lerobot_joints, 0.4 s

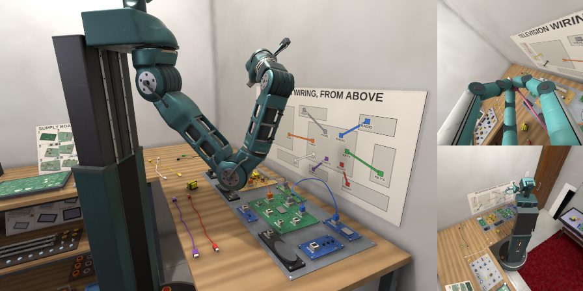R joints 11 37 127 126 -72 147, 393 170 1295, -12 97 -19, 28 -15 -95, 4, tips 0 -6 150, 12 7 152, -10 6 151. Torso joints 654. Base. Camera 409 -652 1294, -19 94 -28, 98 18 -5
{"j1.pos": 11.5, "j2.pos": 36.8, "j3.pos": 126.7, "j4.pos": 125.9, "j5.pos": -71.9, "j6.pos": 146.9, "grip.pos": 3, "thumb_x.pos": 0.0, "thumb_y.pos": -5.8, "thumb_z.pos": 150.4, "index_x.pos": 11.6, "index_y.pos": 6.7, "index_z.pos": 151.9, "middle_x.pos": -10.2, "middle_y.pos": 5.9, "middle_z.pos": 151.5, "t1.pos": 654.3, "forward.pos": 0.0, "left.pos": 0.0, "turn_left.pos": 0.0}

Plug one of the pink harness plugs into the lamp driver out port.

{"j1.pos": 11.0, "j2.pos": 36.8, "j3.pos": 126.8, "j4.pos": 125.4, "j5.pos": -71.9, "j6.pos": 146.9, "grip.pos": 15, "thumb_x.pos": 0.0, "thumb_y.pos": -5.2, "thumb_z.pos": 150.1, "index_x.pos": -23.9, "index_y.pos": -13.0, "index_z.pos": 121.1, "middle_x.pos": 23.1, "middle_y.pos": -13.7, "middle_z.pos": 122.1, "t1.pos": 654.3, "forward.pos": 4.8, "left.pos": 0.2, "turn_left.pos": 3.1}
